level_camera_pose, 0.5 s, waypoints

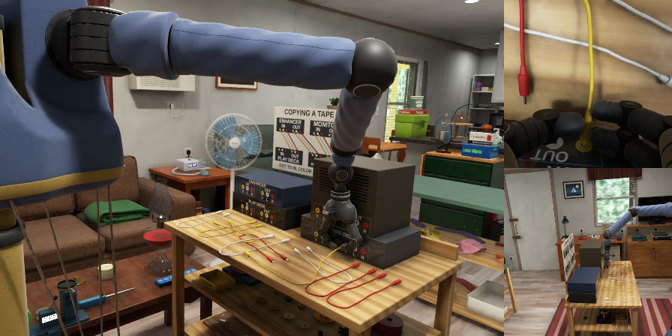R 309 487 1243, 8 99 7, -67 0 75, 7, tips 0 -16 158, 15 13 160, -15 13 159. Base. Camera 1319, 1 18 98, 100 -3 0
R577622561508599507433500575007t500500500i500500500m500500500 B500500500

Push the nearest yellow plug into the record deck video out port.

R577623560508599507433500575010t500500501i500502500m500501501
